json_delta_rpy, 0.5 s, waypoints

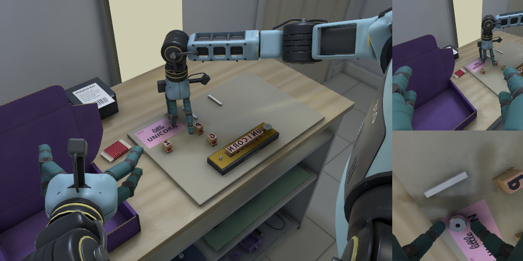R 572 -278 35, 0 0 -100, -64 77 0, 112, tips 19 -92 115, 19 92 115, -19 25 131, -19 -25 131. L 466 165 319, 54 -77 -34, -83 -54 -12, 112, tips 19 66 131, 19 -66 131, -19 -66 131, -19 66 131. Base. Camera 172 415 720, 32 -65 -68, -89 -45 1

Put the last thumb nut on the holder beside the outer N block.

{"right": {"position": {"x": -0.3, "y": -0.8, "z": -7.1}, "rotation": {"roll": 0.0, "pitch": -0.1, "yaw": 0.0}, "thumb": {"thumb_x": 0.0, "thumb_y": 0.5, "thumb_z": 0.0}, "index": {"index_x": 0.0, "index_y": 0.0, "index_z": 0.1}, "middle": {"middle_x": 0.0, "middle_y": -6.0, "middle_z": 2.0}, "ring": {"ring_x": 0.0, "ring_y": 6.0, "ring_z": 2.0}}, "left": {"position": {"x": -0.1, "y": 0.1, "z": 0.0}}, "base": {"forward": -0.2, "left": -0.2, "turn_left": 0.0}}
